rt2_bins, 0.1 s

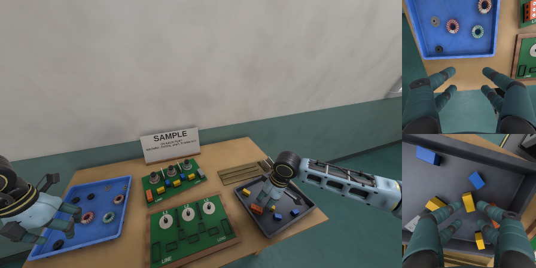R 372 -340 38, 0 0 -100, -46 89 0, 25, tips 19 -21 131, 19 21 131, -19 20 131, -19 -21 131. L 347 323 176, 0 0 -100, 0 -100 0, 44, tips 19 30 131, 19 -30 131, -19 -30 131, -19 31 131. Base. Camera 138 -17 587, 80 -15 -58, -19 -98 0

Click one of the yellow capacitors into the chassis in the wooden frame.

0 128 128 127 128 128 128 198 128 128 128 128 128 128 128 128 128 128 128 128 128 128 128 128 128 128 153 128 128 128 128 128 128 128 128 128 128 128 128 128 128 128
